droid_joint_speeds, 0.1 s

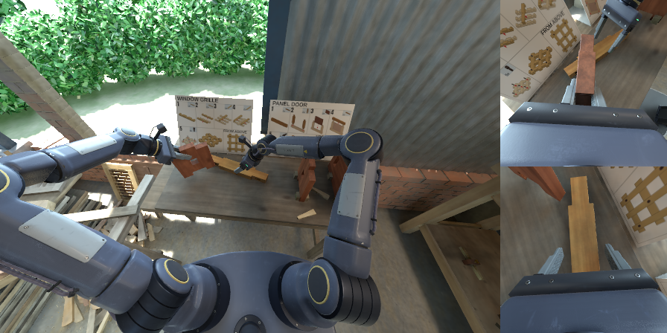R joints 10 61 37 86 132 -31 -21, 576 33 76, 24 51 -83, 90 -43 0, 80. L joints 45 28 35 95 13 45 83, 536 255 201, 38 -60 -71, -90 -42 -14, 24. Torso joints 561. Base. Camera 50 -1 719, 62 -1 -78, -2 -100 0

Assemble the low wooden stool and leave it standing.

[-0.10, 0.24, -0.09, -0.18, -0.09, 0.08, 0.03, 0.27, 0.00, 0.00, 0.00, 0.00, 0.00, 0.00, 0.00, 1.00, 0.000, 0.000, 0.000, 0.00]
